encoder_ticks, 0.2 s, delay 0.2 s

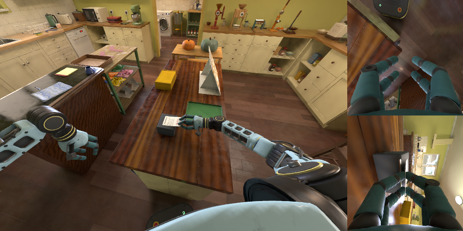R joints 15 49 -35 78 145 -44 -105, 534 -212 990, 51 83 -22, 12 19 98, 0, tips 19 -4 130, 19 6 130, -19 6 130, -19 -4 130. L joints 65 58 -69 108 78 -93 -33, 457 254 1066, 0 0 -100, -18 98 0, 26, tips 18 21 131, 19 -21 131, -19 -21 131, -19 21 131. Torso joints 850. Base. Head -19 48. Camera 129 -25 1548, 63 -22 -74, -32 -95 0
2213,2610,1653,2935,3692,1545,849,0,19,-4,130,19,6,130,-19,6,130,-19,-4,130,2786,2712,1263,3272,2931,989,1671,26,18,21,131,19,-21,131,-19,-21,131,-19,21,131,850,0,0,2048,1833,2594

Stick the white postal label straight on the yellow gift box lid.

2242,2729,1631,3084,3602,1620,1039,0,19,18,115,19,-27,105,-19,-27,105,-19,28,105,2786,2712,1262,3271,2930,989,1671,26,18,21,131,19,-21,131,-19,-21,131,-19,21,131,851,0,0,2048,1833,2594
